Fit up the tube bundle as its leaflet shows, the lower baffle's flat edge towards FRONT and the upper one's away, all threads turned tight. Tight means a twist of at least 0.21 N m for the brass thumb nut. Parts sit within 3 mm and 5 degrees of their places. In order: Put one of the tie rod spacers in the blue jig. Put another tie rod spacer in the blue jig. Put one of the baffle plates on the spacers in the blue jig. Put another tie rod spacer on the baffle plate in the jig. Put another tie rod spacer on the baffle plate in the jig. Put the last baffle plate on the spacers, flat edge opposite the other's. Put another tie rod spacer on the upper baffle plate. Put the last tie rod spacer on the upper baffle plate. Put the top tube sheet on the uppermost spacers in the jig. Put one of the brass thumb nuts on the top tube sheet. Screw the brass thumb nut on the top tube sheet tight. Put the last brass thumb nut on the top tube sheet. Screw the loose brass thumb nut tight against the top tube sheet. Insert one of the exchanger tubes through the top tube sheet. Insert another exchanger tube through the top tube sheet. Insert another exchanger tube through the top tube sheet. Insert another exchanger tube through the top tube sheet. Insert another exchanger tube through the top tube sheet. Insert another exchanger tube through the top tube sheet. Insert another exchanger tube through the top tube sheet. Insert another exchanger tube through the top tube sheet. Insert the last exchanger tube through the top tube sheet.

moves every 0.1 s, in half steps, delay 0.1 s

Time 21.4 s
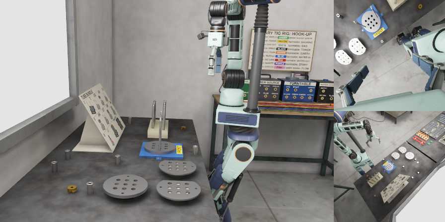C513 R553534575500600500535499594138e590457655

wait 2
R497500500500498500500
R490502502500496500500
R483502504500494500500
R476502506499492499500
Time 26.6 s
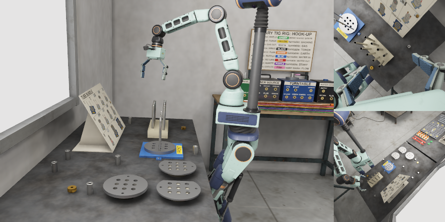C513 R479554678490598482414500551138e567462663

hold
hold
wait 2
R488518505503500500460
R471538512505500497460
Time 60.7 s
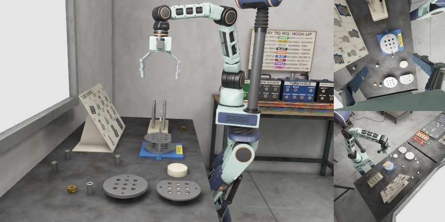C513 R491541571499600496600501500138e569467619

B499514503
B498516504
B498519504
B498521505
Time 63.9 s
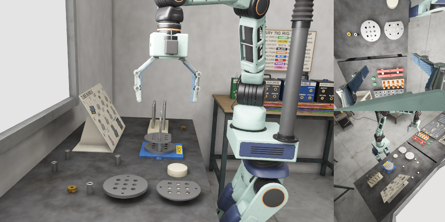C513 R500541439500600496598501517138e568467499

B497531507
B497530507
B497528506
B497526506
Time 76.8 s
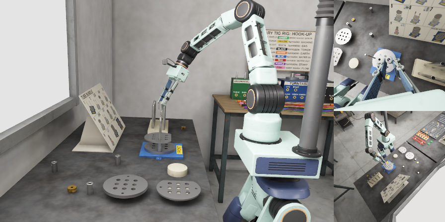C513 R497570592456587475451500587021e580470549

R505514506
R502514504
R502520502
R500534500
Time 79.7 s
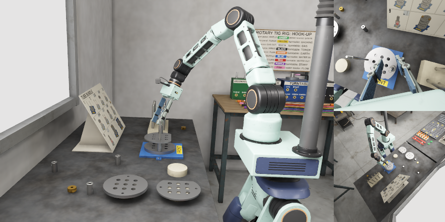C513 R487593585463590479451500587044e568476556

R422520432510502483500
R428518432510502483500
R431520427510500483500
R435520423512500483500
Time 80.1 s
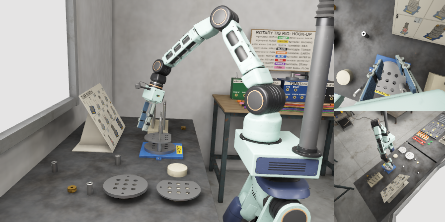C513 R471597570475596486451501587044e551477547

R440520416512500483500
R446520416512500481500
R450520415510502481500
R456520414510502483500
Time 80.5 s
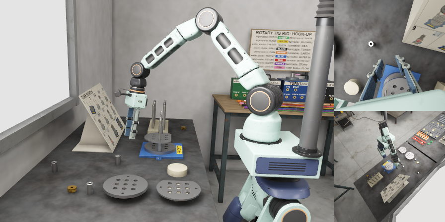C513 R459602552490599494452501587044e535481535

R462518418510500485500
R472516433509500487500
R483516456505500491500
R493514477502500496500
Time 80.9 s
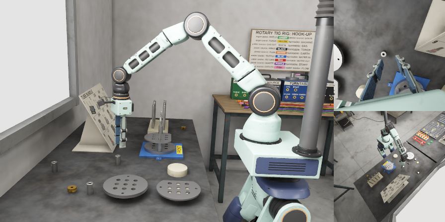C513 R452606537500600500452500588044e525486525

R497512492
hold
hold
R500500500
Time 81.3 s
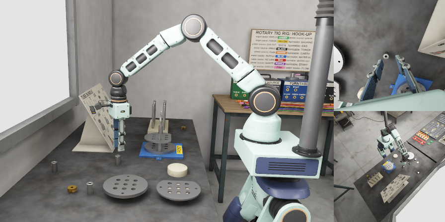C513 R452608537500600500452500588044e524488525

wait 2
R499512490
R498524480
R498534482
R499536492
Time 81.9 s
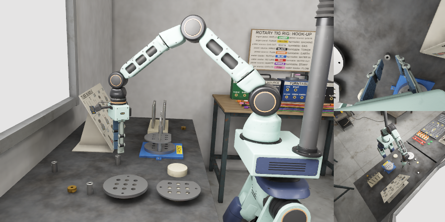C513 R452611534500600500452500588044e522489524

R500530498
R500520498
R500512500
R500508500
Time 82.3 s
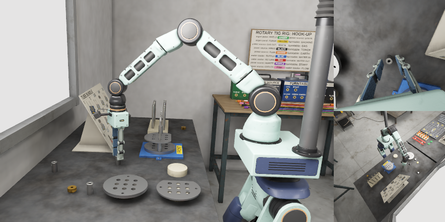C513 R452617533500600500452500588044e520492524

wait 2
R500500500
hold
R500500500500500500460
R500500500500500500460
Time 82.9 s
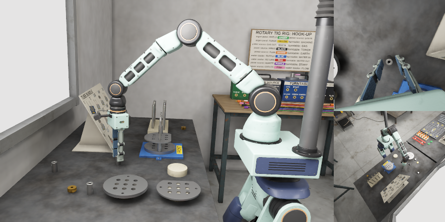C513 R452618533500600500452500588044e520492524

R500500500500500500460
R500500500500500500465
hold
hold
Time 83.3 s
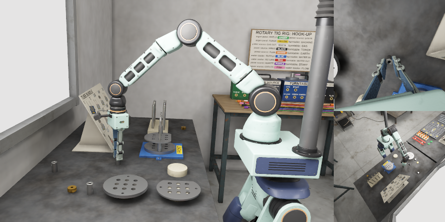C513 R452618533500600500452500588021e520492524

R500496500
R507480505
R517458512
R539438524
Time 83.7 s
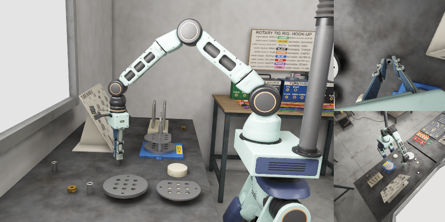C513 R452615534500600500452500588022e523489524

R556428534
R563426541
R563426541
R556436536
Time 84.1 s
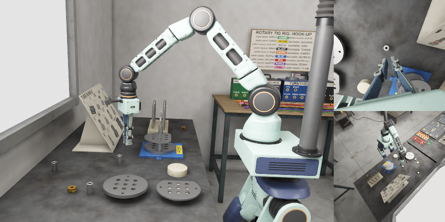C513 R464599542499600500452500588001e537476525

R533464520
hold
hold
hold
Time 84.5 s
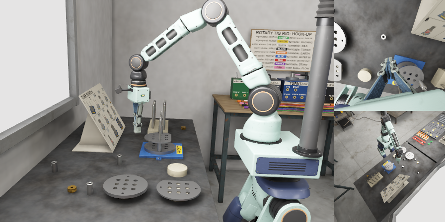C513 R470592545500600500452500588000e542473525

hold
R487508489500500500540
R471518477500500500540
R455528463500500500540
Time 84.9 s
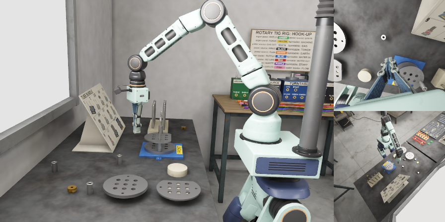C513 R468594544500600500452500588005e539475525

R449534458500500500534
R456542465
R469544475
R485538488
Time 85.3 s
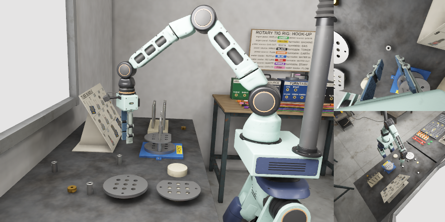C513 R458602536501600500452501588044e529482524

R496526496
R502516500
R502510500
hold
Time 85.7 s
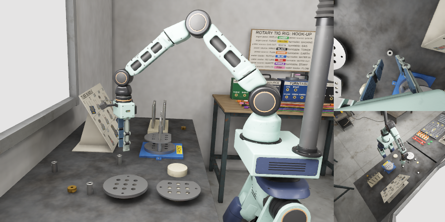C513 R457607535500600500452500588044e528484524

hold
hold
R486500500
R476502499
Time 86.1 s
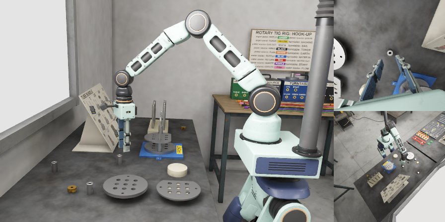C513 R457607535500600500452500588044e527484524

R477504497
R486502498
hold
hold
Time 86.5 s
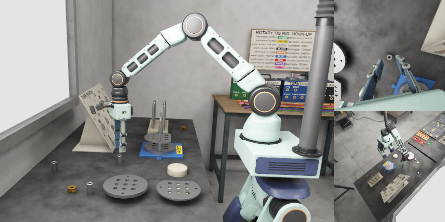C513 R453608534500600500452500588044e525487524

hold
R500520502
R500540502
R498544500
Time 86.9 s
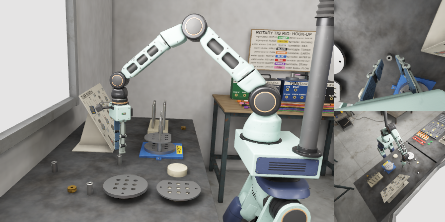C513 R453612535500600500452500588044e523489524

R498534500
R500524500
R502514500
R500506500
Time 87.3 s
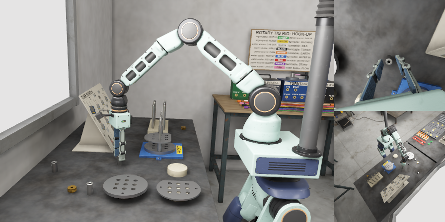C513 R453618534500600500452501588044e521491525

hold
hold
hold
R500500500500500500460
R500500500500500500460
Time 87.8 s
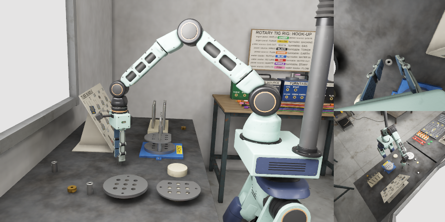C513 R453618535500600500452500588044e521491525

R500500500500500500460
R500500500500500500465
hold
hold
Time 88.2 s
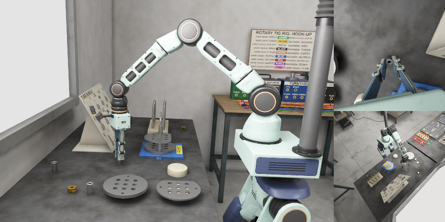C513 R453618535500600500452500588021e521492525

hold
hold
R502486500
R504464502
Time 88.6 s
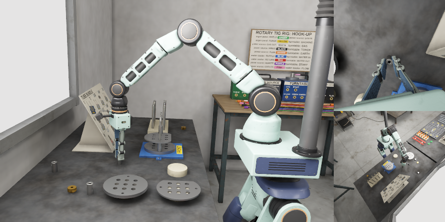C513 R453617535500600500452500588021e521491525

R515440510
R535426522
R552420534
R563422539
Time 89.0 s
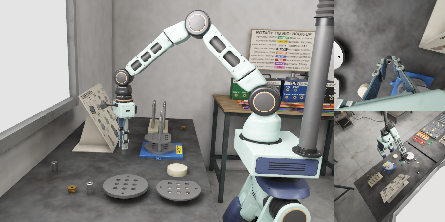C513 R460602539499600500452500588021e531481525

R567426541
R567428543
R567426543
R565426541
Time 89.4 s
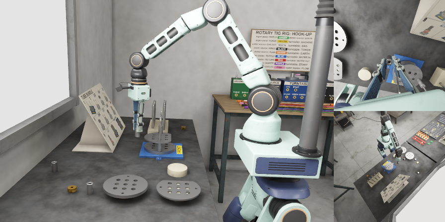C513 R474586548499600500452500588021e547470525

R565426543
R565426543
R563432539
R554444536
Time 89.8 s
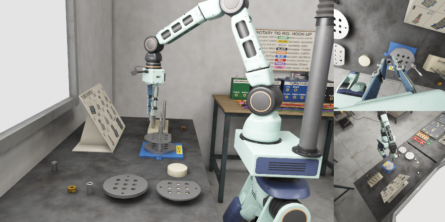C513 R488570557499600500452500588021e561463522

R541466527
R526496517
R513512509
R502514504
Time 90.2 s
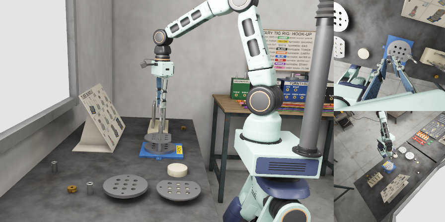C513 R495567561500600499452500588021e565462521

R500508502
R500506500
hold
hold
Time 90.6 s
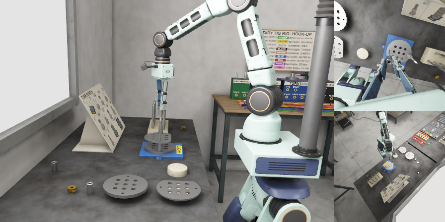C513 R495569561500600500452500588021e565462521

R500500500
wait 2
R500506498502500500500
R500512498
R500516498
R500518500
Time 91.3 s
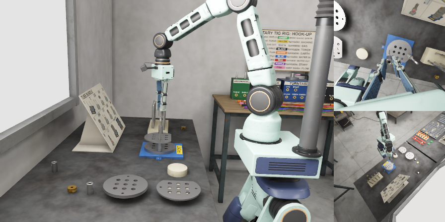C513 R495571561500600501452500588021e564462521

R500528500
R500542500
R500562500
R502576502
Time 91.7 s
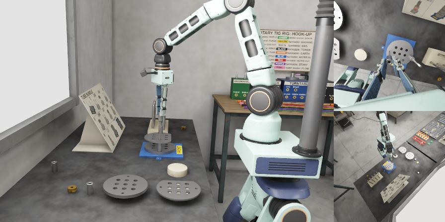C513 R495578561500600500452500588021e560464524

R502582502
R502576502
R502556502
R500536502
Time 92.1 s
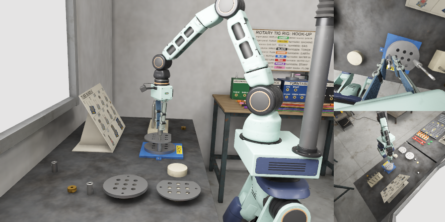C513 R495595561500600500452500587021e553468529

R502520502
R502510502
R502504502
hold
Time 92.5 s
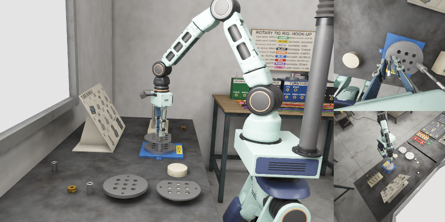C513 R495599561500600501452500587021e552469529

hold
R502500502500500500540
R502494502500500500540
R500476500500500500540
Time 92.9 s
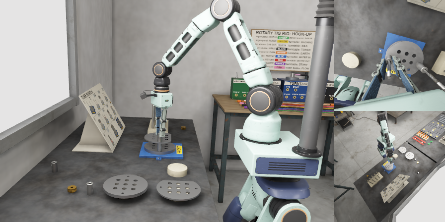C513 R495599561500600500452500587032e552469529

R498456496500500500540
R498438482500502500540
R498436464500506500540
R497470436500512500540
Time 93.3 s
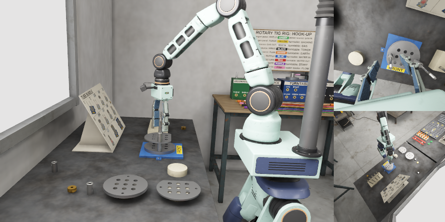C513 R495587557500600501453499588088e558465524

R494510414500516498540
R495530402500518498536
R501532401498518500500
R507532401498518500500
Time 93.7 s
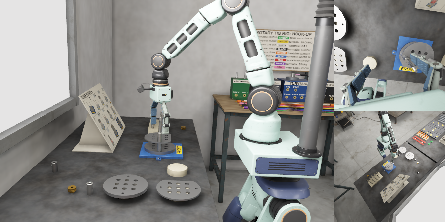C513 R494591537500600501465500594138e558463517

R509530402500516500500
R513532402500516500500
R517530403498516500500
R521530405498516500500
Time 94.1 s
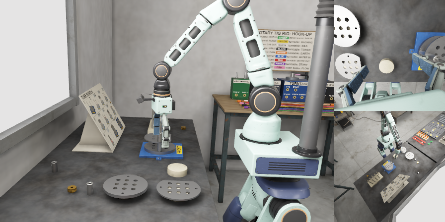C513 R496598516500600501477499597138e557463511

R525530405498516500500
R529530404498516500500
R534530406498516500500
R538528407498516500500
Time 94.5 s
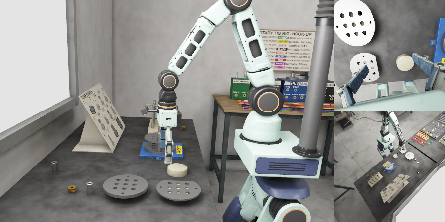C513 R502605495500600501490499599138e555464504

R540528409498514500500
R539526415498514500500
R534524426498512500500
R526520447498508500500
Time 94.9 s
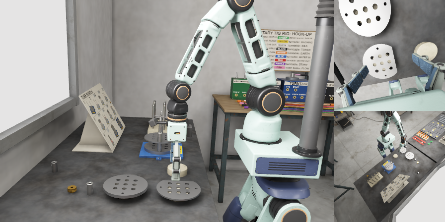C513 R511610477500600501500499600138e553465495

R516516468498506500500
R506512485
R502510496
hold
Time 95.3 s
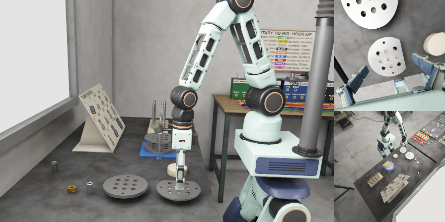C513 R513613472500600500503500600138e551466492

hold
R500500500
hold
R500502498
R501516488500498500500
R500530480
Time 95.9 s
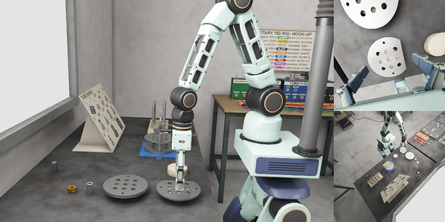C513 R513614472500600500503500600138e550467491

R498536484
R499532494
R500524500
R500514500
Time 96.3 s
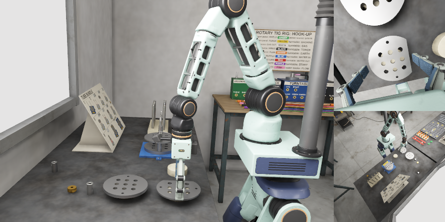C513 R513621469500600500502500600138e544471487

hold
R500500500
hold
hold
R500500500500500500460
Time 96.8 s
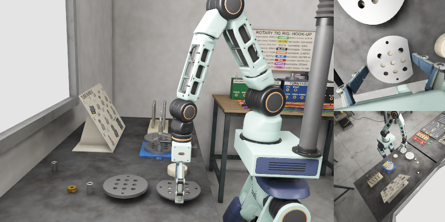C513 R513623469500600500502500600138e543471487

R500500500500500500460
R500500500500500500460
R500500500500500500460
R500500500500500500490
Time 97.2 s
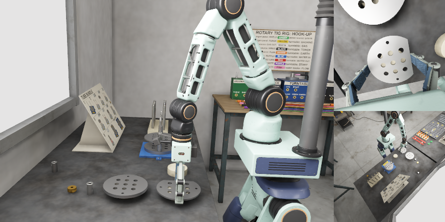C513 R513623469500600500502500600126e543471487

R500500500500500500490
R500488502500500500490
R500466504
R501450512500494500500
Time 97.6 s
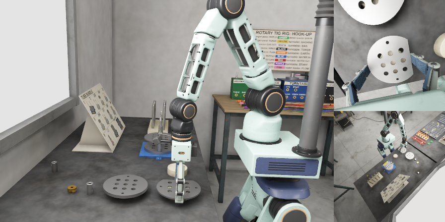C513 R513620470500600500502500600126e546469489

R503448526500488500500
R507452545500480500500
R509456563500472500500
R509460576502466500500
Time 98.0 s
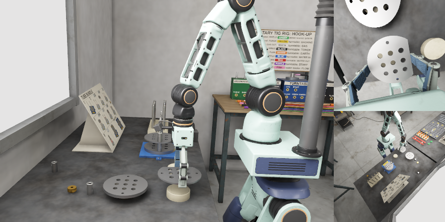C513 R514609479499600499487501599126e556463498

R507462580502464498500
R505460582502464498500
R505460582502464500500
R501460582502464500500
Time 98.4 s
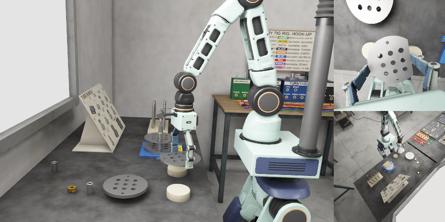C513 R515601496500600499460501592126e567460505

R497460583502464500500
R494460585500464500500
R493460583500464500500
R489458584502464500500
